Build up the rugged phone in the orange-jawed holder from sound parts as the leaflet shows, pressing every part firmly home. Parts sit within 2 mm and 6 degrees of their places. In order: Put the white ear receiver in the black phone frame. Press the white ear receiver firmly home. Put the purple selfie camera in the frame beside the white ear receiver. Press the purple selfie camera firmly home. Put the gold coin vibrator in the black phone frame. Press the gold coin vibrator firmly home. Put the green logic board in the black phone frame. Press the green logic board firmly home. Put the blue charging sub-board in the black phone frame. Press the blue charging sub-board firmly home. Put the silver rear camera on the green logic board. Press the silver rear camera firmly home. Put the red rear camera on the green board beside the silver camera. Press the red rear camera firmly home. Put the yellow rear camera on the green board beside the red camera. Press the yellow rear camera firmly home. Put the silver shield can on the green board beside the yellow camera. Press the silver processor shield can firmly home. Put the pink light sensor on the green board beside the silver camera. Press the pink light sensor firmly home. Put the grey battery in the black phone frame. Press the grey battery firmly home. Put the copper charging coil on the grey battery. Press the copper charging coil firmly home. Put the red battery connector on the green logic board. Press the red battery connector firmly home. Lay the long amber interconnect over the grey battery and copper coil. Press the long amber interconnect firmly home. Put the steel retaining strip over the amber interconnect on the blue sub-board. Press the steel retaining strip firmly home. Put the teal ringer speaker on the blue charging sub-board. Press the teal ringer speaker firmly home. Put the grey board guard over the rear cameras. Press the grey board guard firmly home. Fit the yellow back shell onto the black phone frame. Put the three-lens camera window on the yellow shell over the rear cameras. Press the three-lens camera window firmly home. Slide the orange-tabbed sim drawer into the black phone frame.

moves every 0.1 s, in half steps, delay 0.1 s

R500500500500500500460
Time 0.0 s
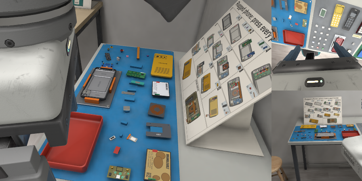C539 R485544283501600500517500401110e413429302

R501506508500504500460
R501514520500508500460
R504528538500518500460
R508542555500532500460
R510556570500546500460
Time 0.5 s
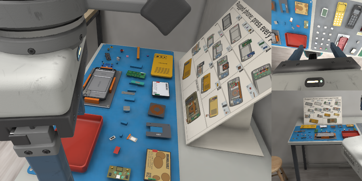C539 R486549290501600500503500400080e417430304

R513568583500554500460
R513576588500558500460
R512582590500560500460
R510584589500560500500
R510586586501556498500
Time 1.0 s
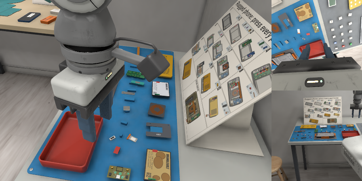C539 R490572316500600499447499415030e432438313

R511586576501550498500
R509582566501544498500
R507576549501532498500
R505566531501518498500
R502552515500508500500
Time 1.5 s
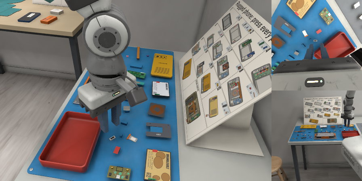C539 R492591329500600500425500434022e448450322

R500536506
R500520500
R498508499
hold
hold
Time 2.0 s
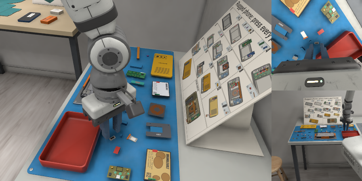C539 R491596329500600500424500434022e451454323

hold
R500502500
R499504502500502500500
R497506503500504500500
R497508503501504498500
R497510503
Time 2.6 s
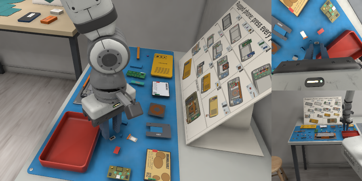C539 R491598330501600500423501436022e452455323

R499510502502502501500
R500510500
R500510500
R500508500
R500506500
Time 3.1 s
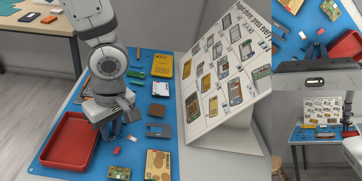C539 R491600330500600501423500437022e454457324

hold
R500502500
R500500500
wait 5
R500500500500500500496
hold
hold
hold
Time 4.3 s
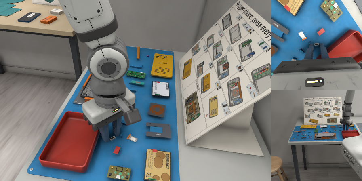C539 R491601330500600501423500437018e454457324

R500500500500500500496
hold
R500500500500500500496
hold
R500496500
R498484499
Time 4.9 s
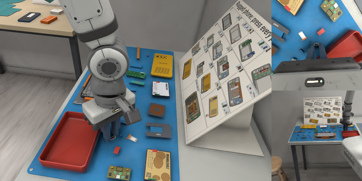C539 R491601330500600501423500437014e454457324

R499468502500498500500
R497450516500490500500
R492442533500478500500
R490456557500454500500
R487476576500432500500
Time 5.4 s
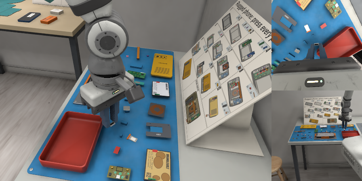C539 R490589337500600501435501424014e446449327

R487492582500420500500
R487498582500420500500
R487500579502420501500
R488498577502420501500
R487498576500420500500
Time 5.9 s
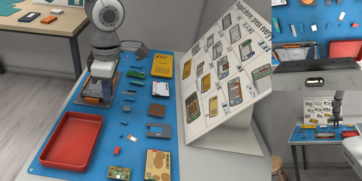C539 R486588358500600500504500400014e442450339

R487500576500420500500
R487500576502420501500
R487500576502420501500
R488500577503420500500
R488500577501420498500
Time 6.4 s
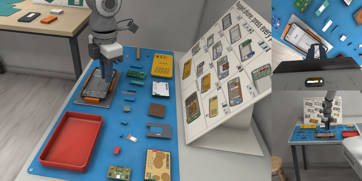C539 R483588379500600500571500429014e439452351

R487502576500422500500
R486504573500426500500
R489508565502438501500
R491514550502456501500
R496520529500476500500
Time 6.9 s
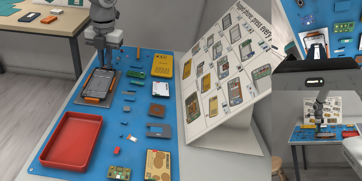C539 R480590397500600500598500482014e437457361

R499522510
R500516500
hold
hold
hold
R497500500
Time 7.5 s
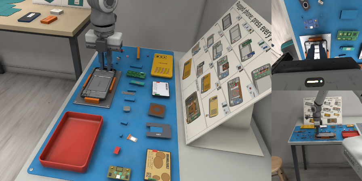C539 R480593398500600500599500486014e438459362

R496502499
R496504499
R496506499
R496506499
R497508500
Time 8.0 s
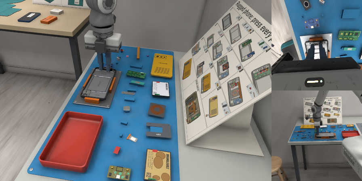C539 R479595398500600500599500486014e438460363

R500506500
R500504500
R500502500
R500500500500500500510
R500500500500500500505
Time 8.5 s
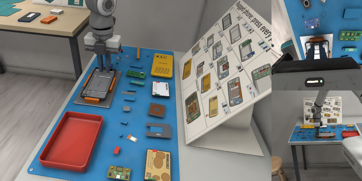C539 R479596398500600500599500486014e439460363

hold
hold
R497498500
R500492500
R500488500
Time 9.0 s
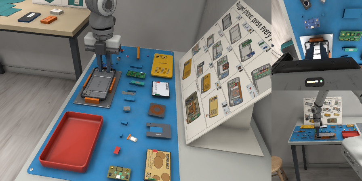C539 R479595398500600500599500486019e438460363

hold
hold
R500500500
hold
R500498500501500498481
hold
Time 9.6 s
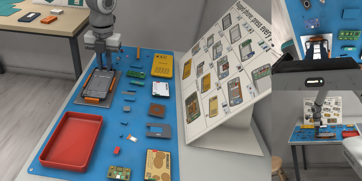C539 R479594398501600500599500486019e438459363

hold
hold
hold
hold
hold
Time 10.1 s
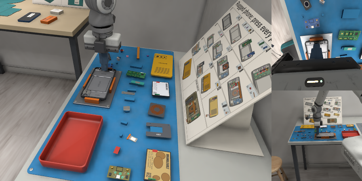C539 R479594398501600500599499486000e438459363

R500502500
R499502502500498500500
R499504502
R500506500
R500506500
R500504500
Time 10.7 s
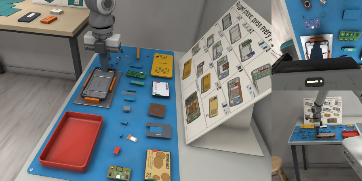C539 R479595398501600500599499487000e438460363

R499502502
R497500503
R497500500
R500500497
R502500494
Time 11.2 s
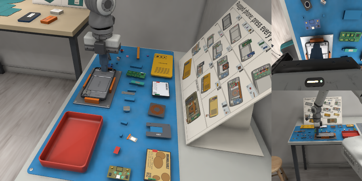C539 R478595399501600500599499487000e438460363

R504500495
R501504498
R499506502
R497506503
hold
